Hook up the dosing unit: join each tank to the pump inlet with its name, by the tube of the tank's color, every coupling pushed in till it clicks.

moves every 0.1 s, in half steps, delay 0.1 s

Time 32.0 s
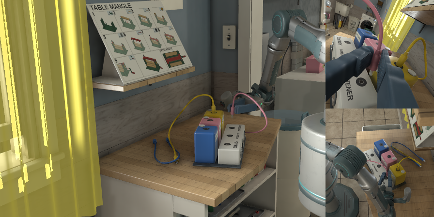C515 R559619671430503428428491569013e615535671

R494532487489510493500
R499520493
hold
R500498497500500500500
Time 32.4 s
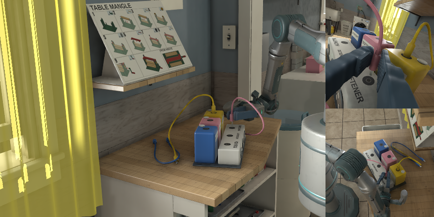C515 R558624669426500433433500574013e616539672

hold
hold
R500506497
R502516496
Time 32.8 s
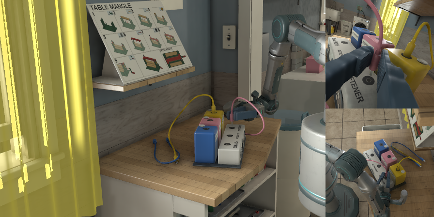C515 R557624669426500433433500574013e616539672

R502518496
R500514497
R500514497
R500516497
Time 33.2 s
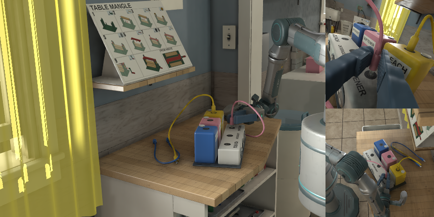C515 R558628669426500433433500574013e615542673

R500512497
hold
hold
hold
R497500497502500499510
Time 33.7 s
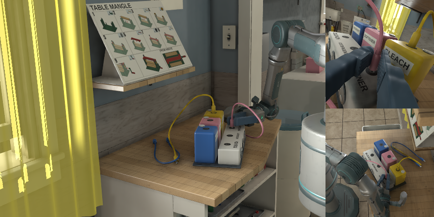C515 R558630669426499433433500574013e615544673

R496496495502500499505
R495496494
R495494491
hold
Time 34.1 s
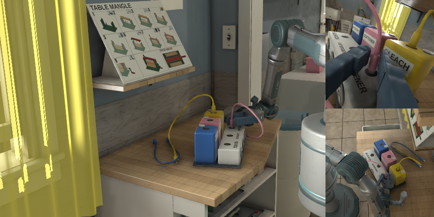C515 R557630669426500433433500574018e615544673

hold
hold
R500498497500500500482
hold
hold
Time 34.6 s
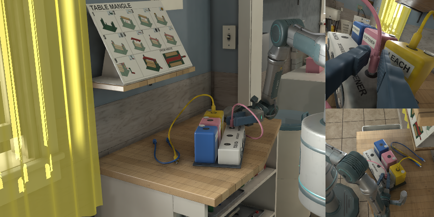C515 R557630669426500433433500574015e615543673

hold
hold
hold
R502502499
R502510499
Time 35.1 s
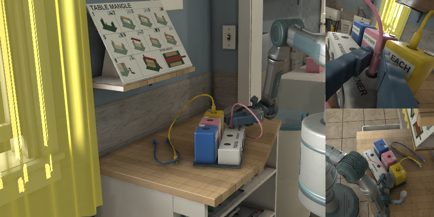C515 R557630668426500433433500574013e615543673

R502520499
R500528497
R500530497
hold
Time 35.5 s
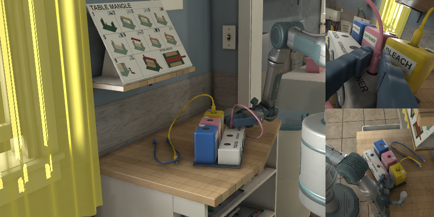C515 R557631669426498433433500574013e614546673

R500516497
R500506497
R500500497
R500498497
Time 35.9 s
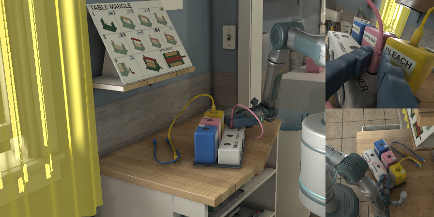C515 R557631669426498433433500574013e614546673

R500496497
hold
hold
R500496497502500499510
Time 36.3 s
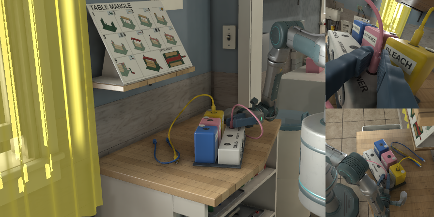C515 R557631668426500433433500574013e615545673

R500496497502500499508
hold
hold
R511496507
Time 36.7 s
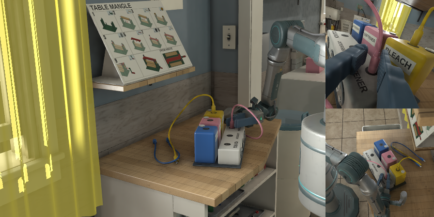C515 R557631669426500433433500574021e615545673

R525492523
R541484542507498499500
R551476551523494496500
R552472553539488493500
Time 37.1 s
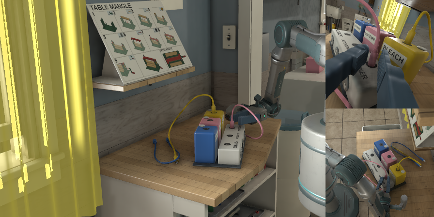C515 R563629675427503432432498573021e618545674

R546476548548482491500
R534484540552480490500
R527490535555480490500
R524494532555478490500
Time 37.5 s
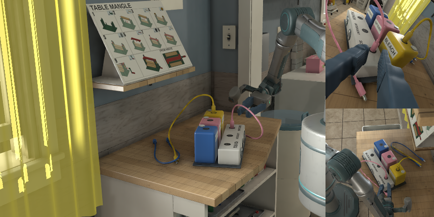C515 R572625685436532430423479560021e623533672

R520500530555478490500
R515506527553478492500
R512510524552478490500
R509516523552476490500
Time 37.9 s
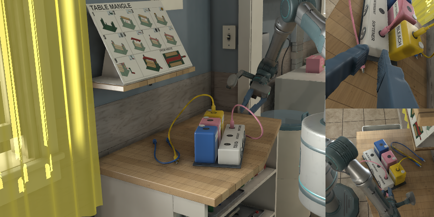C515 R576626692450561439414464535021e621520666

R504524520552476490500
R499532514549478490500
R495540507545480491500
R492544496535484492500
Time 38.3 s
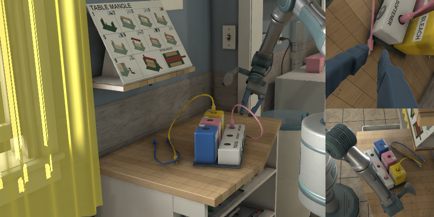C515 R576632697464583458407463507021e617511660

R489546491522490495500
R489534491512494498500
hold
R499500496503500500500
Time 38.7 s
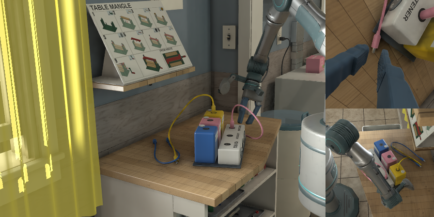C515 R574641696469589468406465494021e613509658

R502496496
hold
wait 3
R498498501
hold
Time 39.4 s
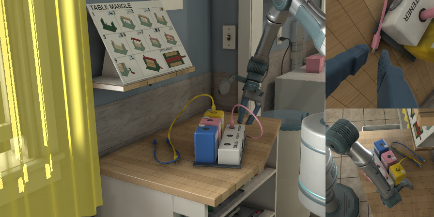C515 R574641696469590468406465494021e613509658

R499498498
hold
hold
R500510479502500499500
R499524462503500500500
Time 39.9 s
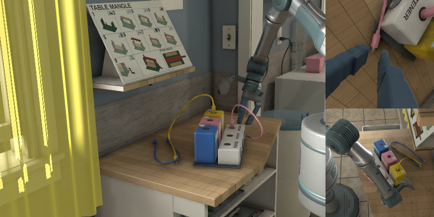C515 R574641696469590468406465494021e612509658

R494536455
R492540462503500500500
R490536472
R492526481
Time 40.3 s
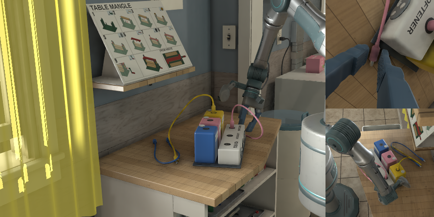C515 R572648689469590470406465494021e610510658

R495512491
R499504496
R499504496498500501495
hold
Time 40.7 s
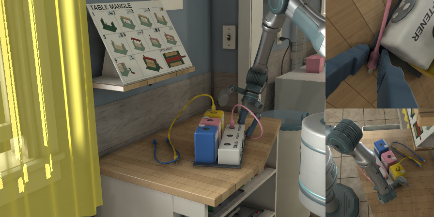C515 R571652687469591471406466493021e609512658

hold
hold
hold
hold
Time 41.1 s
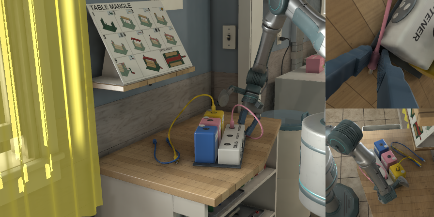C515 R571652687469590470406466494016e609512659

R499504496500500500484
hold
hold
hold
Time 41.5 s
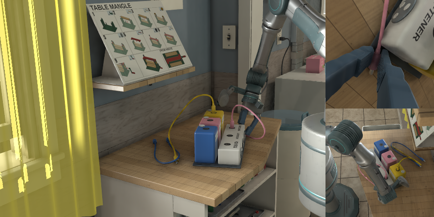C515 R571652687469590470406465494013e609512659

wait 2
R497480497
R499454498498502501500
R500424506491510508500
R499406508482520513500
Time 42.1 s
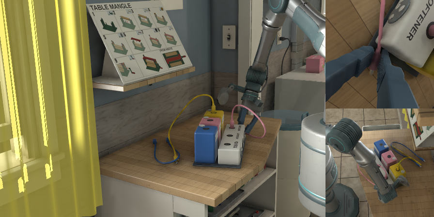C515 R571648687469590469406465494013e609510657

R493398501473528520500
R481398484467534523500
R472406466461536525500
R464416454461536525500
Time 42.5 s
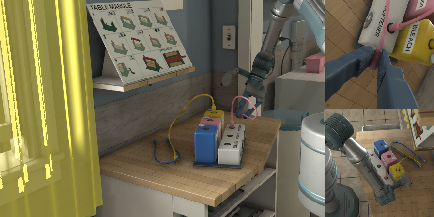C515 R569629687452579463412455518013e617502654

R459430446460534526500
R456438443458534525500
R452444441458534525500
R450448441458534525500
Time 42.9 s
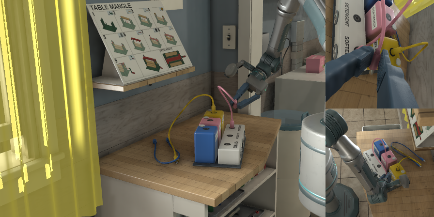C515 R561614676429557458430452553013e620498651

R447454440458534525500
R446460443458532522500
R443470446458532522500
R445478450458534522500
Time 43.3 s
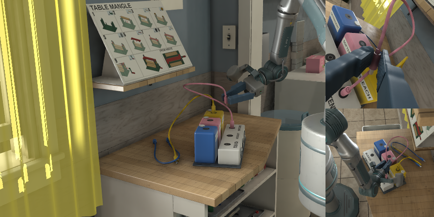C515 R550605664412532465454462581013e617497650

R447488456458534522500
R452498462462534520500
R461512470465530517500
R472524479470528515500
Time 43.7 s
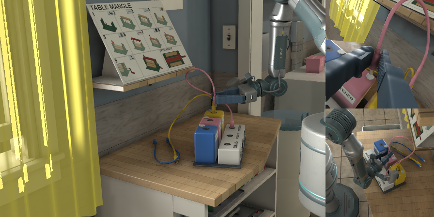C515 R538602655402510482481485597013e608502651

R484534487479520510500
R494536492490512506500
R499522496
R500508497
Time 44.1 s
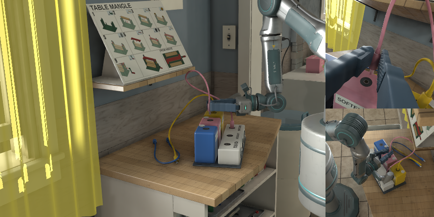C515 R534609652400500496496500600013e598514655

R500498497500500497500
R500498497
hold
hold
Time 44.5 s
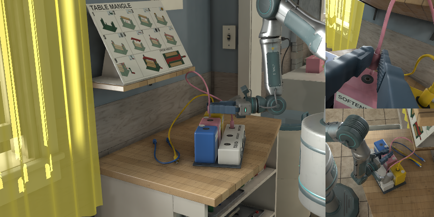C515 R534610652400501497497500600013e598515656

R502498496
R502502493
R502506493
R500510494
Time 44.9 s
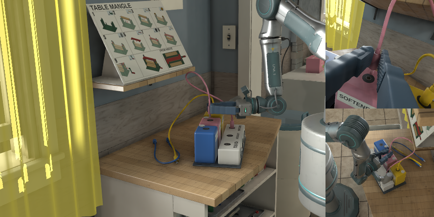C515 R534611652400501497497500600013e598515656

R500510494
R500512497
R500514497
R500516497
